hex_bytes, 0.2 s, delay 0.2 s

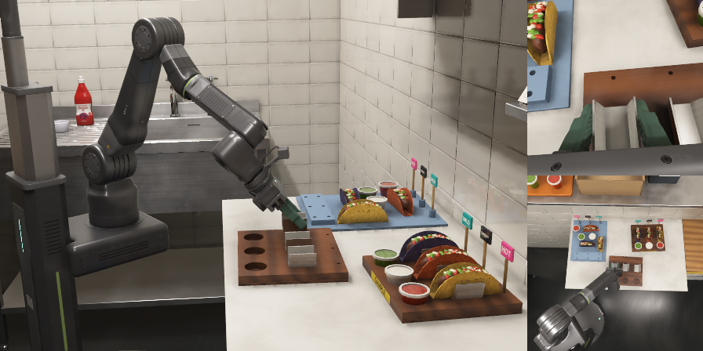R 73 499 1398, 68 73 3, 4 0 -100, 44. Base. Camera 561, -1 27 96, 100 2 0

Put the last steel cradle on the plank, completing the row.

7E47F482280A7FE80AABC800800800
